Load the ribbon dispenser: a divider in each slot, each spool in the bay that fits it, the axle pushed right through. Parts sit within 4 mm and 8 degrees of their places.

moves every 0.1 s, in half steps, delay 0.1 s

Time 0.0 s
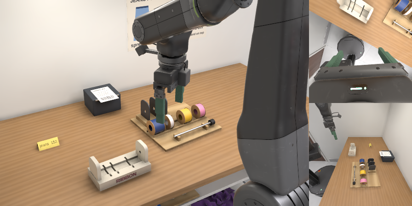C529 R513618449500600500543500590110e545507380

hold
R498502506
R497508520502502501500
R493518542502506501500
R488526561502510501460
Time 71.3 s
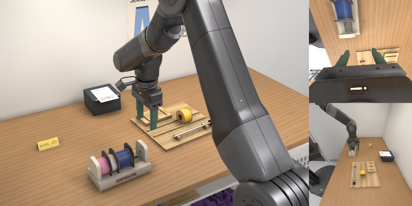C529 R498654493500600500445500584070e519534425

R566500581
R565500583
R567500584500498500500
R567504584
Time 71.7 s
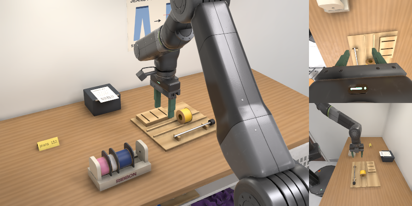C529 R513654512500600500445500583070e526541436

R566510581
R561516578
R553524566
R541532552
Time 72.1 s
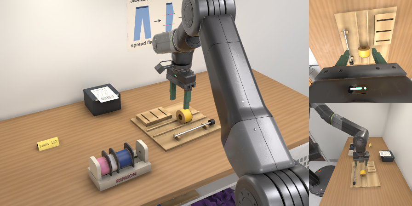C529 R527657531500600500444500583070e532552448

R525532530
R511526511
R504512501
hold
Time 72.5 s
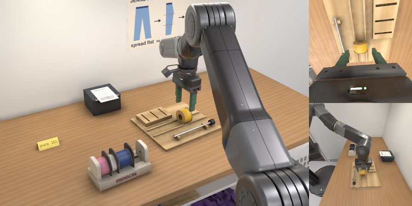C529 R531664537500600500444500583070e535561455

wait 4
R500498497
hold
R500496497
hold
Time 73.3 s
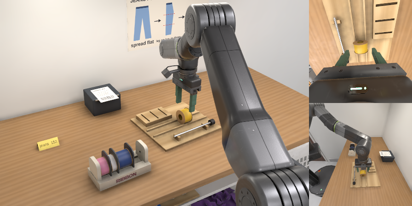C529 R531664537500600500444500583070e535561455

R500498497
hold
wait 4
R501506498
R501516498
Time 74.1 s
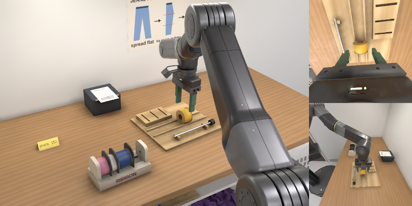C529 R531664537500600500444500583070e535561455

R501526498500498500500
R500530497
R500532497
R500532497
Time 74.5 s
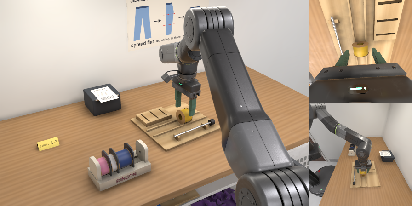C529 R531669537500600500443500582070e534564457

R501524498
R501516498
hold
hold
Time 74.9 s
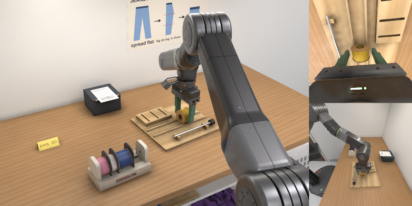C529 R531675537500600500443500583070e534568458

R500496497500500500460
R500498497500500500460
R501498498500500500460
R501498498
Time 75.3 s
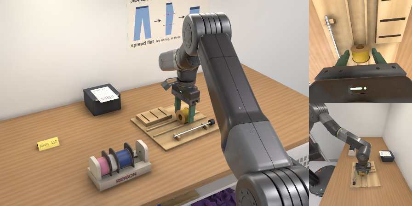C529 R531675537500600500444500583070e534568458

R501498498502500501490
R500498497503500500490
R500498497501500498490
hold
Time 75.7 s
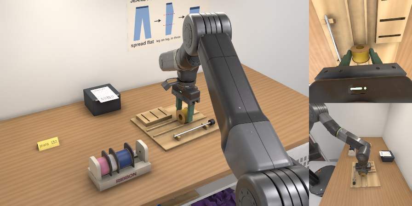C529 R531676537500600501444499583055e534567458

hold
hold
hold
R502484497
R502468497
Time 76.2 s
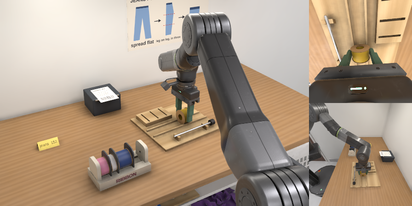C529 R531675537500600500443500583055e534568458

R501446498
R499430494
R492416484
R482412471
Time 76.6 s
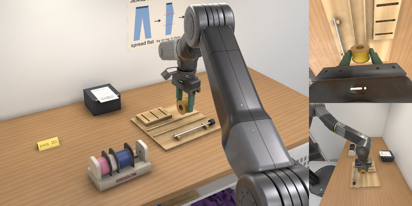C529 R531663536500600501444500583055e535561455

R469424451500502500500
R457444431
R448466420
R445482417
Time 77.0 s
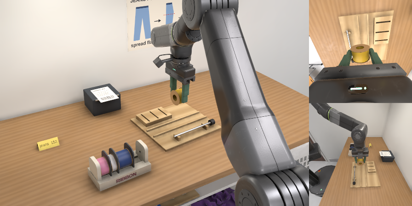C529 R523648524500600501444499583055e532547445

R446492416
R445496415499502502500
R443496413
R445496415
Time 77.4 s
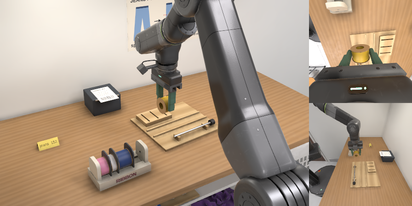C529 R510647506500600501445499584055e527536433

R445496415
R445498415500502500500
R445500415
R448504417
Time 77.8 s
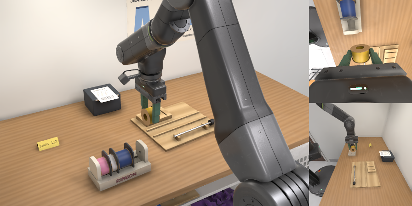C529 R498647487500600501446499584055e522530421

R454512429
R463520444
R480522464
R491520483
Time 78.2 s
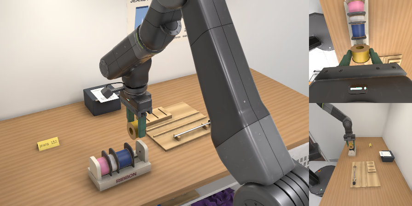C529 R488651473500600501446500584055e517527413

R498510493
hold
hold
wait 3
R501502498
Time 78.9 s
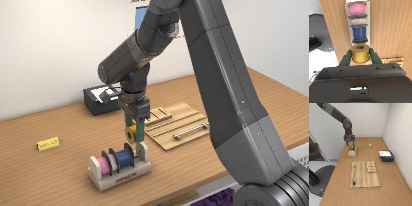C529 R488653472500600500446500584055e516528414

R501506498
R501510498499500502500
R501514498
R501522498
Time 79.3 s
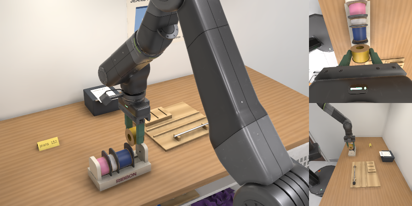C529 R488655472499600500446500584055e515529415

R501530498
R501540498
R501544498
R501544498
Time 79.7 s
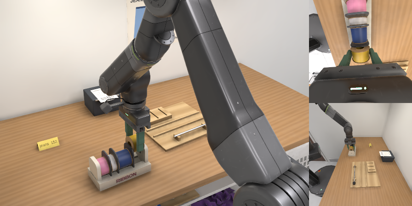C529 R488663472499600500446500584055e512532418

R500538497
R501530496
R501518498
R501510498
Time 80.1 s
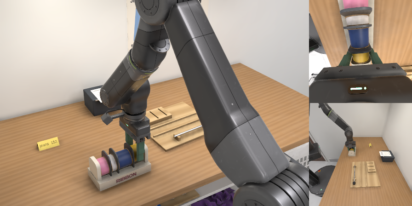C529 R488671472499600500446500584055e509537422

hold
hold
R501500498502500501510
hold
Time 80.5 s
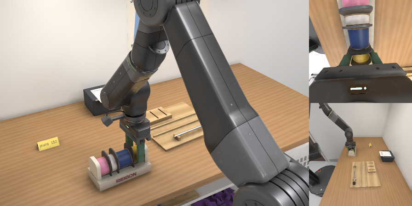C529 R488672472499600500446500584055e508538423

hold
hold
hold
hold
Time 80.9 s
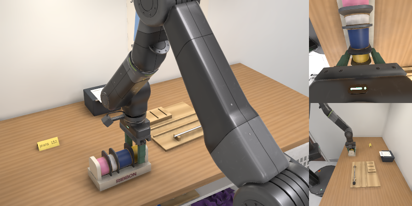C529 R488672472499600500446499584065e508538423

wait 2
R500482497
R500466497
R501444498
R504430501500500500471
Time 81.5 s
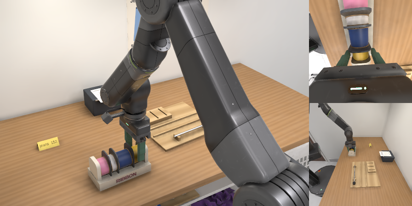C529 R488669472499600500446499584065e510536421

R525428517
R549440538
R567466554
R577490564
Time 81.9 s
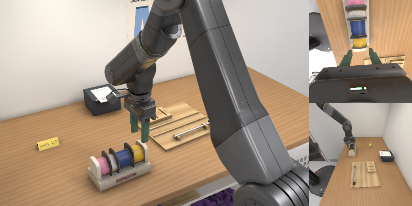C529 R493654477499600501446499584041e518529417

R580500567
R581500565
R581500565501498498500
R583500566
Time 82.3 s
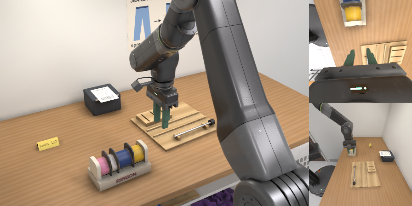C529 R510653492498600500446499584036e526531426

R581500565
R581498565
R581500565
R581502565
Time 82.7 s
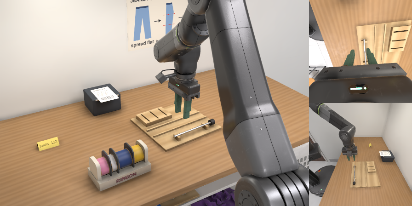C529 R528654507499600500445499583036e535536435

R581506565501498498500
R580514564
R575528560
R569542555
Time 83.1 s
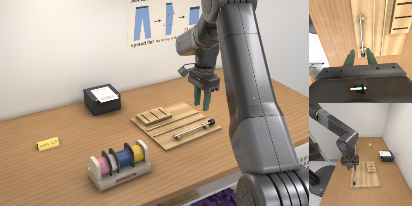C529 R546656522499600500444500583036e543545445

R551552539
R529556522
R511546509
R504532501
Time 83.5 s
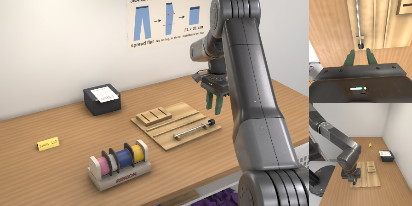C529 R557667532499600500444500583036e549557455

R501514498
hold
hold
R500498497
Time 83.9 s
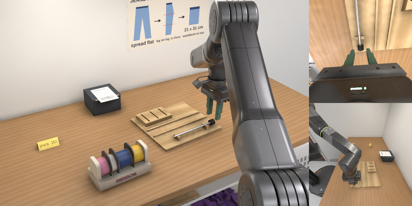C529 R558671532500600500444499583036e549559456

hold
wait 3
R501506498
R501516498498498499500
R498524499
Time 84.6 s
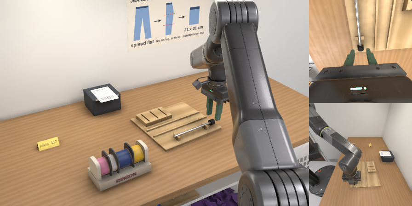C529 R558673532500600500444500583036e549560456

R498528499
R500526497
R501518498
hold
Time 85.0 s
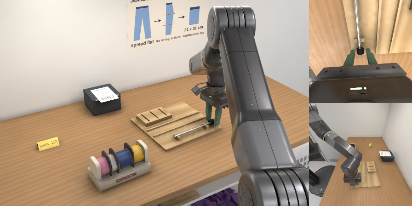C529 R557678532500600500443500582036e548564459

hold
R501498496500500500464
hold
hold
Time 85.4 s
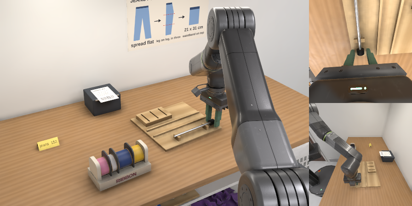C529 R558679532500600499443501582032e548564459

hold
hold
hold
R500484500
R500468500
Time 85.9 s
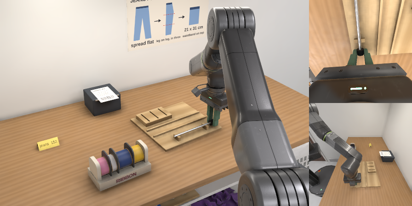C529 R558679532500600499443501582020e548564459

R500448497
R498432493
R487416480
R475414463502502501500
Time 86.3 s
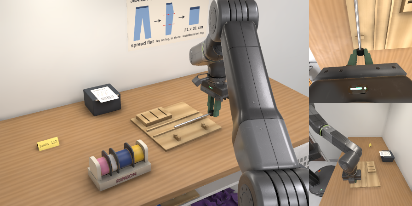C529 R557667532500600500444500583020e548558456

R457436441
R443464423499502502500
R436488416
R436506416500502500500
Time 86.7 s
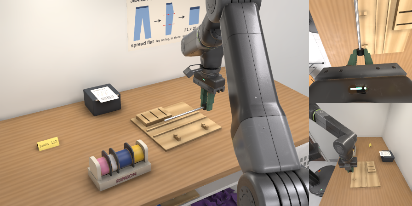C529 R547655518500600501445499583020e544543444

R440528424500502500500
R449544435
R469554461
R488556483
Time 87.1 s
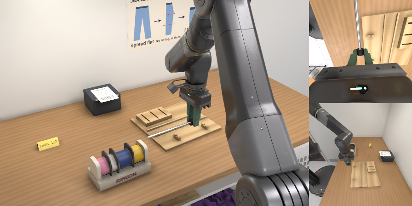C529 R535663503500600501445500584020e537538437

R496548495
R500532497
R500514497
hold
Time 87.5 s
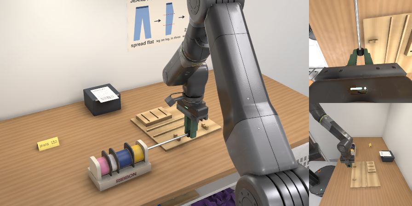C529 R534672502500600500446500584020e535543441

hold
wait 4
R500498497
R496496495499500502500
R495496494
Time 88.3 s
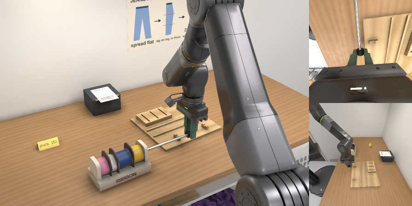C529 R533672502500600500446500584020e534543442

R493498492
R492498491
R489498491
R481498485
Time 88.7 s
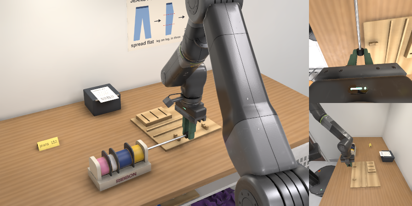C529 R532672500499600500446500584020e534542441

R473498479
R459496471
R444498465
R433498456
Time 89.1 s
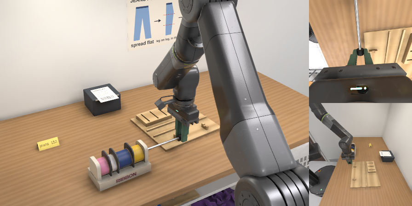C529 R524672495499600500446500584020e530541439

R428498452
R428496452
R431496455
R442498460
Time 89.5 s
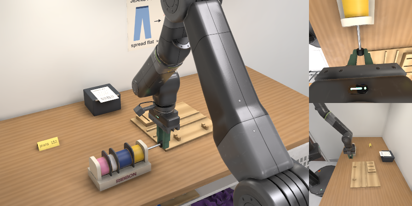C529 R508672486500600500445500584020e521539432

R456498469
R470498477
R479498484
R484498488
